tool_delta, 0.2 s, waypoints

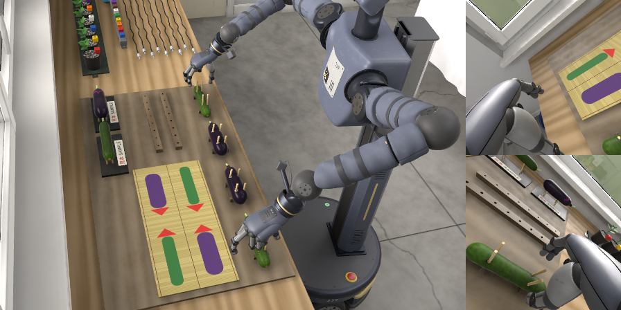R -53 1187 1652, -4 100 -1, -96 -4 -27, 66, tips 15 6 125, 24 87 125, 6 87 125, -10 40 66, -22 39 60. L 126 1069 806, 0 100 0, 94 0 34, 96, tips 15 12 123, 23 -106 124, 6 -106 125, -10 -40 66, -21 -39 60. Base. Camera 2042, 4 69 72, 100 -6 0

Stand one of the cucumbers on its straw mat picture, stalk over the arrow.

R500500500500500500499t500500500i500501500m500500500r501500500l500499500 L500500500t500500500i499500500m500500500r500500500l500500500 B500500500
